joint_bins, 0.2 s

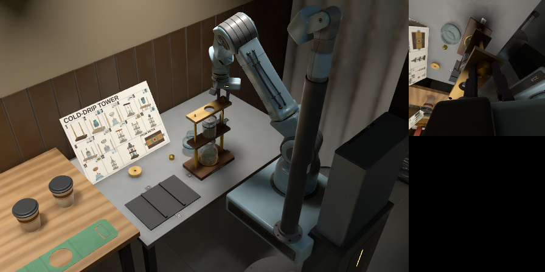R joints -22 34 -43 114 19 52 -4, 510 -74 309, 1 0 -100, -76 -65 0, 24. Torso joints 575. Base. Camera -513 946 1285, 57 -52 -63, -67 -74 0

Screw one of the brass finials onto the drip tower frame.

120 134 114 127 138 135 147 0 128 128 128 128
